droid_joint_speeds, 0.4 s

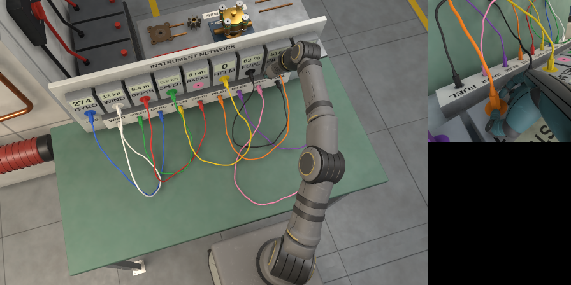R joints 38 49 33 50 -4 63 -132, 642 -181 186, 60 -37 -71, -5 87 -50, 13, tips 12 21 90, 15 57 92, 5 37 55. Torso joints 579. Base. Camera 67 196 1181, 35 -10 -93, -29 -96 -1

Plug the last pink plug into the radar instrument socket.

[-0.02, -0.14, 0.02, 0.05, 0.02, 0.06, 0.08, 0.82, 0.004, 0.002, 0.000, -0.002, -0.007, 0.001, 0.000, -0.004, 0.011, 0.000, 0.000, 0.000, 0.000]
